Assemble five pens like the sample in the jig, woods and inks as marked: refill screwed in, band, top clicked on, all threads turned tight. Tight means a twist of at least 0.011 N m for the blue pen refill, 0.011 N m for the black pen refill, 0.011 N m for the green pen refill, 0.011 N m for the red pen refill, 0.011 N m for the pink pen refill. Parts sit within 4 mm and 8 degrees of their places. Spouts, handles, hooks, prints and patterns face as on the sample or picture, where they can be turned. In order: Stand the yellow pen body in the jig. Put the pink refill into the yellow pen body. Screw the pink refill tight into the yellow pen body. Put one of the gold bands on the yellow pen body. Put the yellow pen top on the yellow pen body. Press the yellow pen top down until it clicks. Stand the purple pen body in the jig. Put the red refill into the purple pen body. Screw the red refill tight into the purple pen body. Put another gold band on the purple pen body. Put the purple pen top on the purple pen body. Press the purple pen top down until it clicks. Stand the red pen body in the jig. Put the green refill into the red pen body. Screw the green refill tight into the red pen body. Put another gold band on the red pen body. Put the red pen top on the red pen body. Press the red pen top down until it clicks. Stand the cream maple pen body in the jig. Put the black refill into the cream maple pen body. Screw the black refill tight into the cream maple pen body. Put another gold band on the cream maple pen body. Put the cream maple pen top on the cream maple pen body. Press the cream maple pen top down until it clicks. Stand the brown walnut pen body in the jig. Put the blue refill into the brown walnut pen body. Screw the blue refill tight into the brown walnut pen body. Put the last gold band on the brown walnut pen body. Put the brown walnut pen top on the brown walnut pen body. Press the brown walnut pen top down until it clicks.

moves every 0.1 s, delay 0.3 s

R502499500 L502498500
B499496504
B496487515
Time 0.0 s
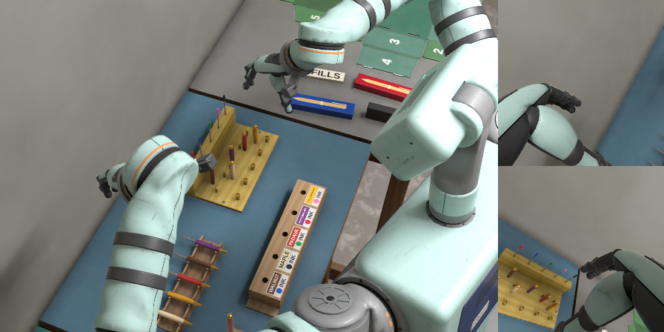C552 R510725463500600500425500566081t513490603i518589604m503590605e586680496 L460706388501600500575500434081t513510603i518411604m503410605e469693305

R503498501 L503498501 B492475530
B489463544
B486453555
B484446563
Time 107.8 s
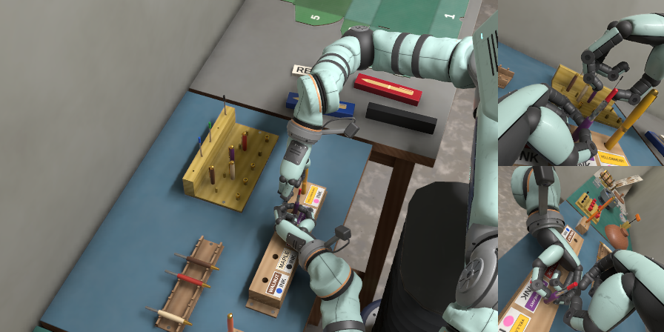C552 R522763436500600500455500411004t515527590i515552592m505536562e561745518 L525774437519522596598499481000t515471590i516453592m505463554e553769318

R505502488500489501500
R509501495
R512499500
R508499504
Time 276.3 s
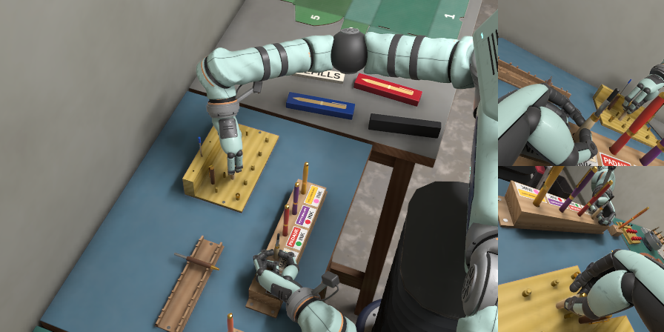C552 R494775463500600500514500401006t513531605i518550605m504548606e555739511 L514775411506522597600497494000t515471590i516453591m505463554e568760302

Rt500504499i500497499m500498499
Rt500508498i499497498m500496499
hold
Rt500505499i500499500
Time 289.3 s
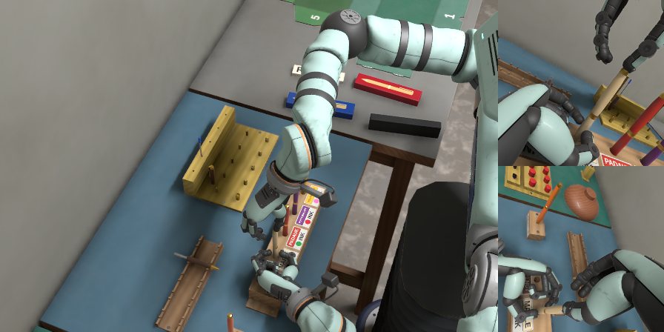C552 R511752407516598507408518464016t513525605i518554605m503554606e546706485 L514775411506522597600497494007t515475591i515447592m505463554e568760302

R500490502t500499500 L500494491
R498486503 L500492488
R494487504 L501492488
R492489504 L500493489
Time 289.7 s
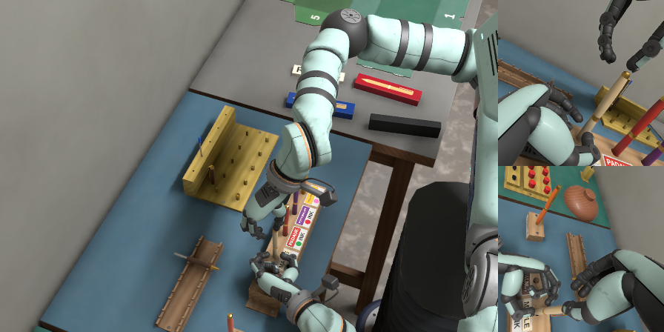C552 R510750407516598507408518464016t513526605i518554605m503554606e546705485 L514774409506522597600497494009t515476591i514445592m505463561e569758301

R495493503 L500496494
L501498499
hold
hold
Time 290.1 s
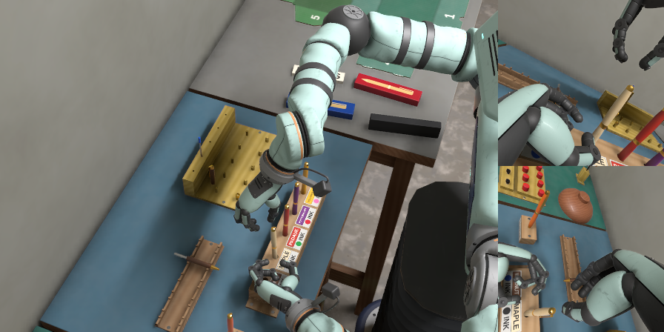C552 R507746408516598507408518464017t513525605i518554605m503554606e547703485 L513771403506523597600497494009t515476591i514445592m505463562e571753297

R505505499
R507512498
R506512499
R503508500
R502505501
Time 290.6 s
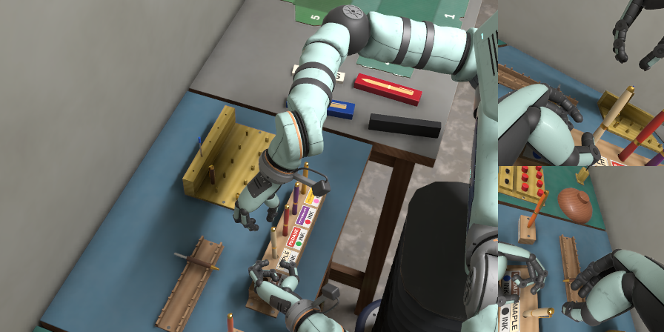C552 R508747408516598507408518464017t513525605i518554605m503554606e546704485 L514771403506522597600497494009t515476591i514445592m505463562e571753297

R502503501
R503500500
R504500500
R505500500
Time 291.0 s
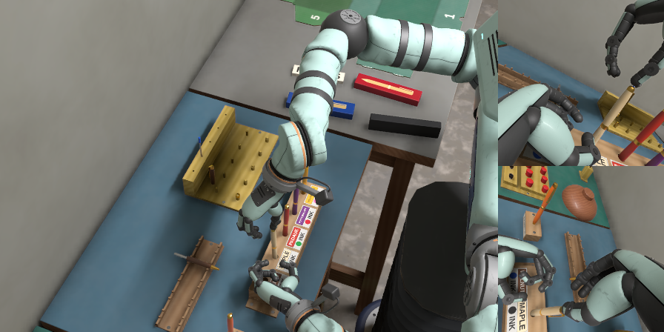C552 R509751408516598507408518464017t513525605i518554605m503554606e546706485 L514771403506522597600497494009t515476591i514445592m505463562e571753297

R505500500
hold
R501498501
R501495501
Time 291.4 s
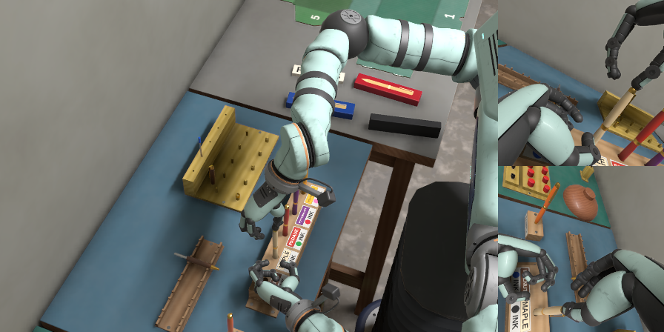C552 R510752407516598507408518464017t513524605i518554605m503554606e546706485 L514771403506522597600497494009t515476591i514445592m505463562e571753297

R500491501
R495486503
R490482506
R493487505
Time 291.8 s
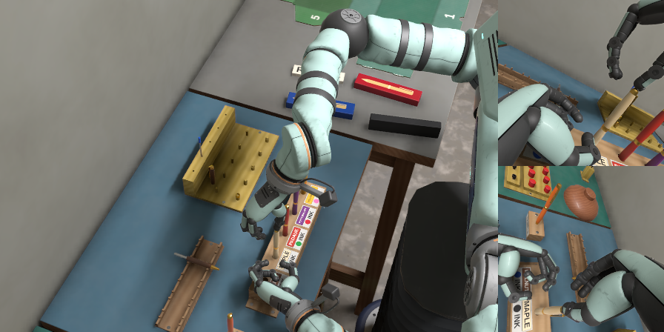C552 R510751407516598507408518464017t513524605i518554605m503554606e546705485 L513771403506522597600497494009t515476591i514445592m505463562e571753297

R499494502
hold
hold
hold
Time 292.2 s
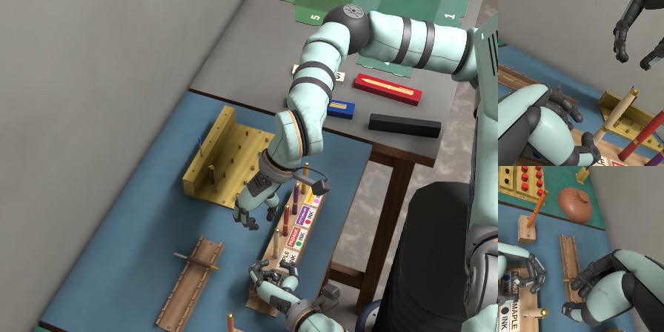C552 R507746409516598507408518464017t513524605i518554605m503554606e547703485 L514771403506522597600497494009t515476591i514445592m505463562e571753297

Rt500496501i500505501m500497498
Rt499486502i498517502m501487488
Rt500474501i497528501m501482473
Rt500470498i495529497m501488466
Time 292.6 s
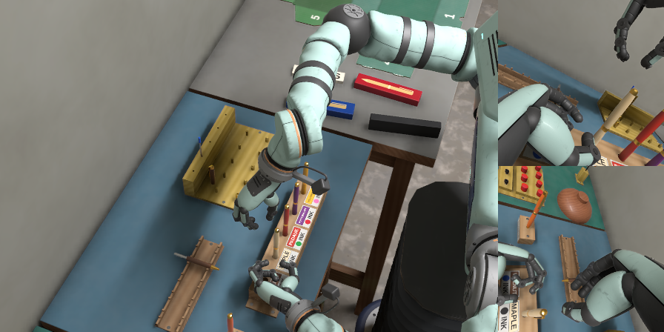C552 R507745409516598507408518464017t513524605i518554605m503554606e547703485 L514771403506522597600497494009t515476591i514445592m505463562e571753297

Rt501477497m501495470
Rm501500484
Rm501499493
Rm500500498
